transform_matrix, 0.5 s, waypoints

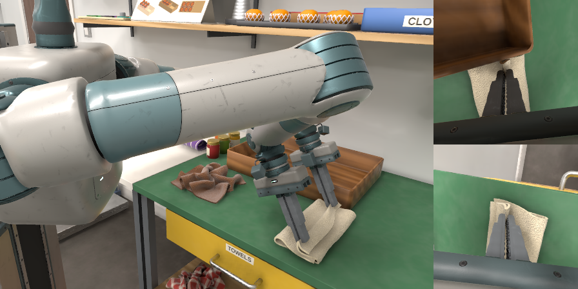R 551 61 41, 37 -31 -87, -65 58 -48, 4. L 676 221 43, 37 -31 -88, 65 -58 48, 4. Base. Camera 324 -604 529, 2 93 -36, 100 -1 3
right matrix: -0.661 -0.651 0.373 0.551 -0.750 0.585 -0.309 0.061 -0.017 -0.484 -0.875 0.041; gripper: 0.004
left matrix: 0.659 0.653 0.373 0.676 0.752 -0.584 -0.307 0.221 0.017 0.483 -0.876 0.043; gripper: 0.004
base: 0.000 0.000 0.000

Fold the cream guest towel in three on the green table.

right matrix: -0.661 -0.650 0.376 0.546 -0.750 0.588 -0.304 0.064 -0.024 -0.482 -0.876 0.044; gripper: 0.030
left matrix: 0.659 0.654 0.371 0.671 0.752 -0.583 -0.308 0.225 0.015 0.482 -0.876 0.046; gripper: 0.030
